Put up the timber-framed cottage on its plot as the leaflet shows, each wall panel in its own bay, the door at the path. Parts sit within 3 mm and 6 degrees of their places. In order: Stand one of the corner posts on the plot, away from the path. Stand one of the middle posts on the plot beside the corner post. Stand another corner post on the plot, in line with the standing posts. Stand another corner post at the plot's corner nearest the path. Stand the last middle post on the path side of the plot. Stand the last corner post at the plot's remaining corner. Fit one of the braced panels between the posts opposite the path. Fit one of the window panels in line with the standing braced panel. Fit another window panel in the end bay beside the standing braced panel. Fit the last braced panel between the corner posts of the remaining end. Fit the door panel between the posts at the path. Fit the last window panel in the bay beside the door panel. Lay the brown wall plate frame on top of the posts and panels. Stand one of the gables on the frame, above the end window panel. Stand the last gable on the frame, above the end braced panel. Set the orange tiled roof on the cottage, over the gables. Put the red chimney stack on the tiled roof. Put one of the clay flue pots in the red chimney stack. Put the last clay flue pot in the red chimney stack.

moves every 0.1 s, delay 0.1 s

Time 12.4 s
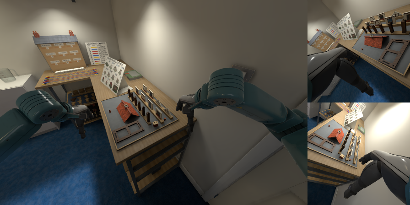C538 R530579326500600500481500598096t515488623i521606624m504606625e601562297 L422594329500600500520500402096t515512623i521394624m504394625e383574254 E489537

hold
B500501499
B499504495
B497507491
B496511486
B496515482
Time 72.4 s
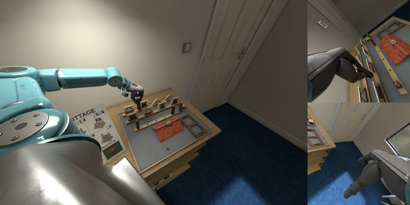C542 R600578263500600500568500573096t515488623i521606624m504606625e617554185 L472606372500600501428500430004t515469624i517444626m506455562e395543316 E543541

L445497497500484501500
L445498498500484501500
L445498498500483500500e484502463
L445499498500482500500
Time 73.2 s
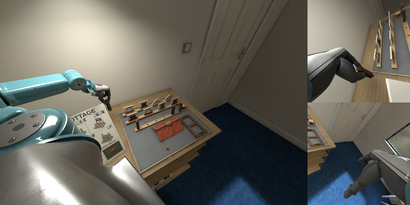C542 R600578263500600500568500573096t515488623i521606624m504606625e617554185 L425604370500600500470500405004t515469624i517444626m506455562e381543286 E543541

L445503498500481501500e497502480
L444504498500481501500
L445505499500481500500
L445506498500482500500
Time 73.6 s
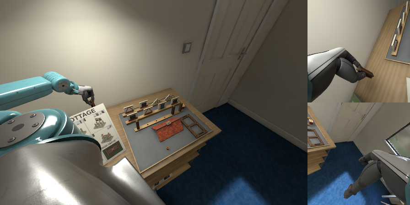C542 R600578263500600500568500573096t515488623i521606624m504606625e617554185 L401605369500600499497499400004t515469624i517444626m506455562e379544277 E543541

L445507498500482501500
L446509498500483501500e500506496
L447511497501483501500e500508500
L447514497501484501500e501509501
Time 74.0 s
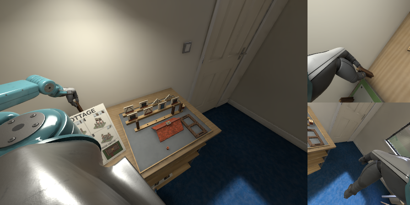C542 R600577263500600500568500573096t515488623i521606624m504606625e617554185 L377609369500600499524499403004t515469624i517444626m506455562e379545274 E543541

Re500499500 L450519497500486501500
L457525498500488500500
L470527498500492500500
L485526499500496501500
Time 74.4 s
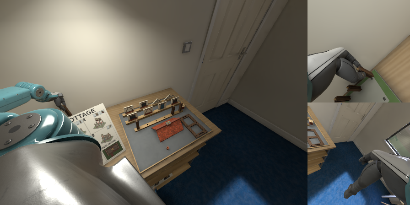C542 R600577263500600500568500573096t515488623i521606624m504606625e617554185 L356617367501600500544499410004t515469624i517444626m506455562e380548277 E543541

L497517500
L501507500
hold
L500500500
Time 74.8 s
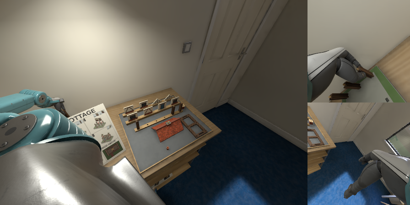C542 R600578263500600500568500573096t515488623i521606624m504606625e617554185 L352624367500600499547500412004t515469624i517444626m506455562e380552279 E543541

hold
hold
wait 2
L500500501500499500500
L499500501501497500500
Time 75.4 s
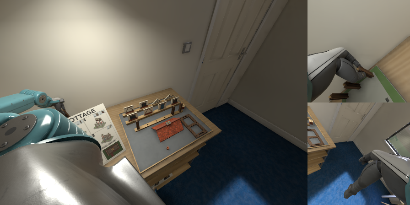C542 R600578263500600500568500573096t515488623i521606624m504606625e617554185 L352624367500600500547500412004t515469624i517444626m506455562e380552279 E543541

L499500501501496500500
L499500501500497501500
L499503501500498501500
L500505500
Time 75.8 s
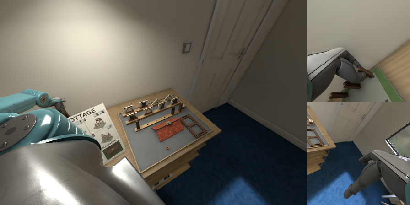C542 R600578263500600500568500573096t515488623i521606624m504606625e617554185 L352624368499600500551501414004t515469624i517444626m506455562e380552280 E543541

L500504500500499500500
hold
hold
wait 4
L500503500t503487496e501506499
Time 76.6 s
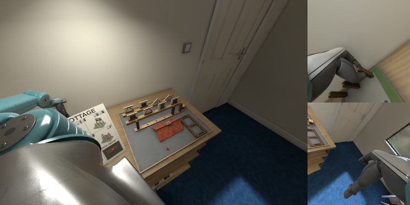C542 R600578263500600500568500573096t515488623i521606624m504606625e617554185 L352626367499600500552501415004t515469624i517444626m506455562e380552280 E543541

L500506500e501505500
L500508500e501504502
L500507500499500500500
hold
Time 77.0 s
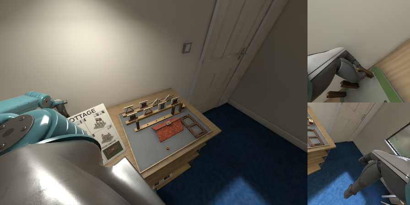C542 R600578263500600500568500573096t515488623i521606624m504606625e617554185 L352628367499600500552501415004t516469624i517444626m506455562e381554280 E543541

L500501500
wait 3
Lt501494499i501506498
Lt501500500i500501500
Lt500501500i500499500
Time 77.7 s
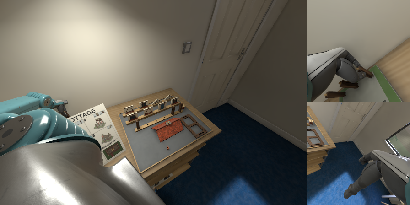C542 R600578263500600500568500573096t515488623i521606624m504606625e617554185 L352629368499600500552500415004t516469624i517444626m506455562e381555281 E543541

Lt500501500i500498500
Lt500502500i500498500
Lt500502500i500497500
Lt500509500i499489500m500501504
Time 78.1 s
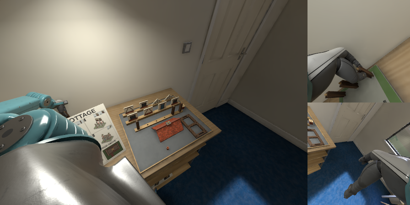C542 R600578263500600500568500573096t515488623i521606624m504606625e617554185 L352629368499600500552500415008t516471624i517441626m506455562e381555281 E543541

Lt499507500
Lt499504500m500501508
Lt499499500m500500505
Lm500500506
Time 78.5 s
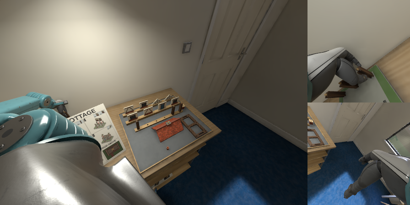C542 R600578263500600500568500573096t515488623i521606624m504606625e617554185 L352629368499600500552500415019t516478624i516431626m506456568e381555281 E543541

Lm500500505
L500496500m500501503
L500487500m500500502
L500478500
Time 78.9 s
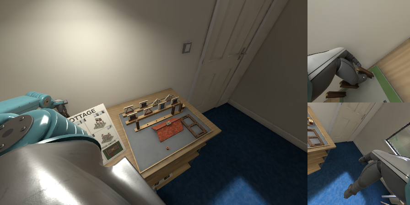C542 R600578263500600500568500573096t515488623i521606624m504606625e617554185 L352628368499600500552500415018t515476624i516430626m506457573e381554281 E543541

L500472499
L501468499
L504464497
L512462495
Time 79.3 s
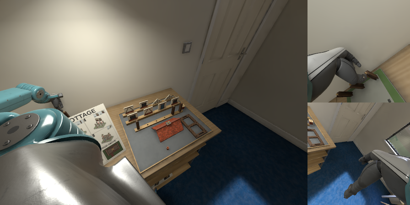C542 R600578263500600500568500573096t515488623i521606624m504606625e617554185 L352615367499600500552500415018t515476624i516430626m506456574e380549278 E543541

L522460491498499500500e498484485
L532462489498499499500
L540467489498499499500
L546474491497498499500
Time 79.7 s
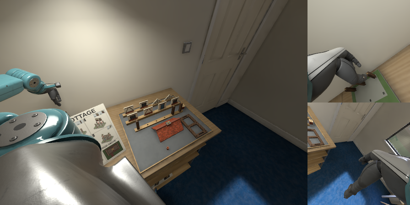C542 R600578263500600500568500573096t515488623i521606624m504606625e617554185 L363599363499600498553499415018t515476624i516430626m506456574e379542272 E543541

L550480494497498499500
L552486497497499498500
L553490499498499498500
L554493501498499499500e501499519
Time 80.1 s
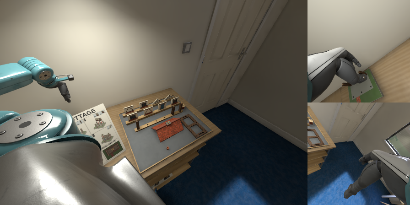C542 R600578263500600500568500573096t515488623i521606624m504606625e617554185 L384591361501600495555495416018t515476624i516430626m506456574e379536271 E543541

L555495503
L555498505
L554500505499500499500
L554503505
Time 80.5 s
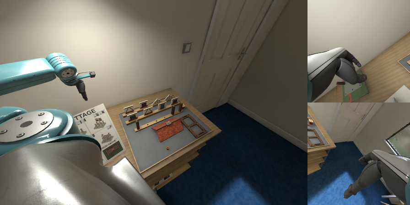C542 R600578263500600500568500573096t515488623i521606624m504606625e617554185 L408589362501600493555494417018t515476624i516430626m506456574e380535281 E543541

L554505504
L554507503501501500500
L554509501501502500500
L553512498501502500500
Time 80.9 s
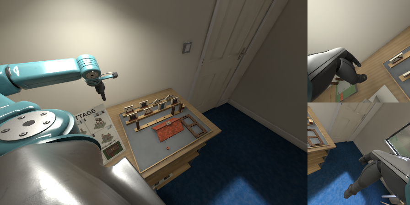C542 R600578263500600500568500573096t515488623i521606624m504606625e617554185 L431591363501600494555494417018t515476624i516430626m506456574e385536298 E543541

L552515495502503500500
L551518492502503500500
L549521489502504500500
L545526486502504500500
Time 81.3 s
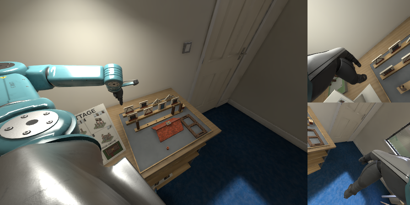C542 R600578263500600500568500573096t515488623i521606624m504606625e617554185 L453598361501600496552497414018t515476624i516430626m506456574e395539316 E543541

L541530483502504500500
L534535483502504500500
L525539486502503500500
L515536491501502500500
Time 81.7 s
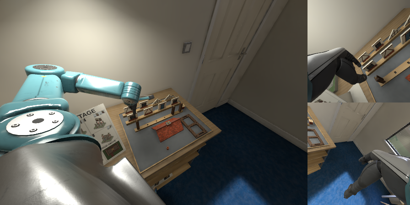C542 R600578263500600500568500573096t515488623i521606624m504606625e617554185 L469612354500600500546500411018t515476624i516430626m506456574e408546329 E543541

L506528495
L501517499
L500508500
hold
